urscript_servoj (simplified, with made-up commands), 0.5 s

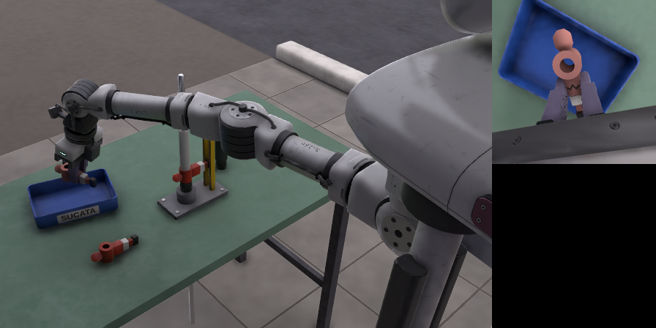R joints -10 90 -96 32 -87 73 9, 929 333 87, 21 12 -97, 54 -84 1, 17. Torso joints 559. Base. Camera -148 583 871, 68 -45 -58, -54 -84 3
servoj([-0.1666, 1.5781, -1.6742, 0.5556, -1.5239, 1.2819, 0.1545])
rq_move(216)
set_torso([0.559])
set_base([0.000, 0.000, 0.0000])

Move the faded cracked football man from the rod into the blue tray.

servoj([-0.1756, 1.5357, -1.6840, 0.5362, -1.5339, 1.2424, 0.1456])
rq_move(227)
